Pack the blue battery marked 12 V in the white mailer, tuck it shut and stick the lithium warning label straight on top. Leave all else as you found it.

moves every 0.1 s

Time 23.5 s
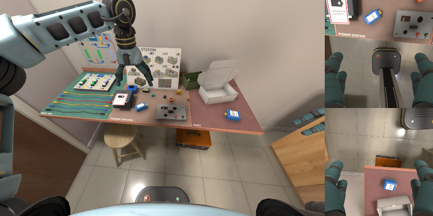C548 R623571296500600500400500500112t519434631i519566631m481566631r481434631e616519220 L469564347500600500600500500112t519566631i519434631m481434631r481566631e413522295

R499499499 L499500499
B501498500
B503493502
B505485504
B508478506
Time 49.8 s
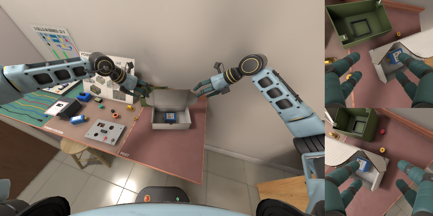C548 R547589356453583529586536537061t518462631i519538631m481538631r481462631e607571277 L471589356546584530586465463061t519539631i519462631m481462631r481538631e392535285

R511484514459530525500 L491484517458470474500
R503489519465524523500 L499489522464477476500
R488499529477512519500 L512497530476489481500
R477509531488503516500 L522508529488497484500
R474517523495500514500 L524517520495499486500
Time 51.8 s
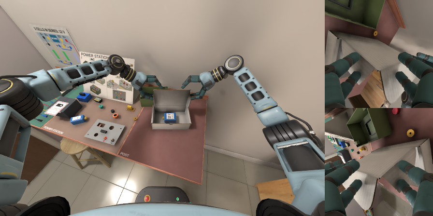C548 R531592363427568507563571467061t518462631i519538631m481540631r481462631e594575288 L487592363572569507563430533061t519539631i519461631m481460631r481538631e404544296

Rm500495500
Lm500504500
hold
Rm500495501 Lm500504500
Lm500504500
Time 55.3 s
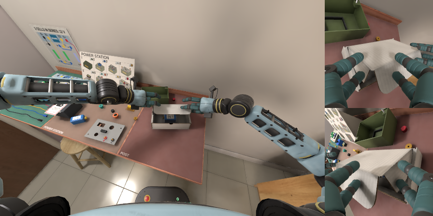C548 R531600344435557550573564523061t518462631i519538631m481538631r481459631e615579258 L486593344561568541579452462051t519534631i519467630m481467631r481533631e391529283

L516487495505537537500
Rr500505500 L520489493505540538500r500501500
L521491493504541537500
Rr500506500 L521493495502542535500
L520495496499544533500
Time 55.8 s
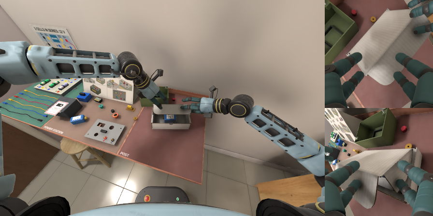C548 R531600343435557550573564523061t518462631i519538631m481538631r481459631e615578258 L492590343538590520563491423053t519534631i519465631m481466631r481534631e408522292

Rr500507500 L520499497496546531500
L520503497493547529500e569505522
Rr500507500 L519508497492544526500
Rr500508500 L514515496493533519500
L508517497496521512500
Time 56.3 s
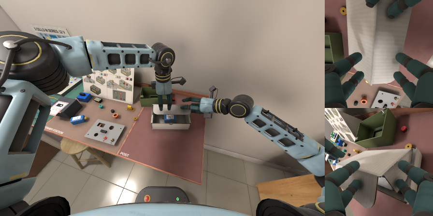C548 R530600343435557550573564523061t518462631i519538631m481538631r481460631e615579257 L500593341503600497505497400053t519534631i519465631m481466631r481534631e433524301

L502513498
Rr500508500 L500507499
Rr500508500 L499502499500501500500
Rm500499500
hold
Rm500499500r500508499
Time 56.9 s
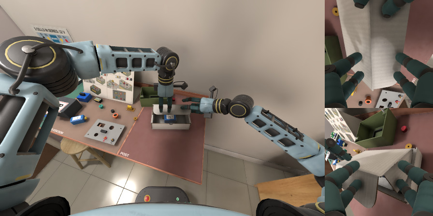C548 R530600343435557550573564523061t518462631i519538631m481539631r481461631e615579258 L500595341500600496500496400053t519534631i519465631m481466631r481534631e437527302

L499501499
L499502500499500500500
L499504500
R500499500 L499505501498500500500
R503494501 L499505500
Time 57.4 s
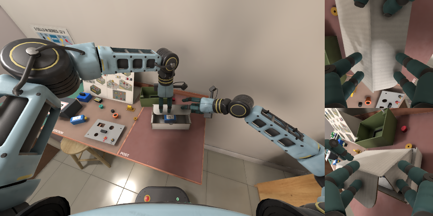C548 R530600343435557550573564523061t518462631i519538631m481539631r481462631e615579258 L500597341500600494500494400053t519534631i519465631m481466631r481534631e438528302

R507486503 L499505499500499500500
R506484514498499499500 L499505498502500500500
R501486528494497497500m500501500r500499500 L499506498504500499500
R492496541490495496500r500495501 L498506497505500499500
R483507550488494495500r500494501 L498506497505500499500
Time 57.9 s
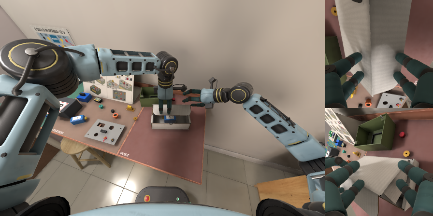C548 R532596351435561545574564521061t518462631i519538631m481538631r481466631e610580266 L500599341500600497500497400053t519534631i519465631m481466631r481534631e436528303

R474517549487493494500 L498506497506500500500
R468524544488494494500 L499505497506500500500
R464528535489494494500 L499504497506500500500
R462531528490495494500 L499504497505500500500
R464532520492496495500 L499507497508500500500
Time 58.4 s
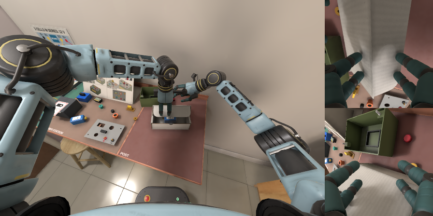C548 R518607369436573525577561517061t518462631i519538631m481539631r481462631e590582287 L500601340500600506500506400053t519534631i519465631m481466631r481534631e435526301

R467532514494497496500 L499510498511500500500
R476527505496499497500 L499512500513500500500t500501501r500501501
R486522497 L499513503512500500500
R494513495 L499513506
R498507496 L499513509t500499500
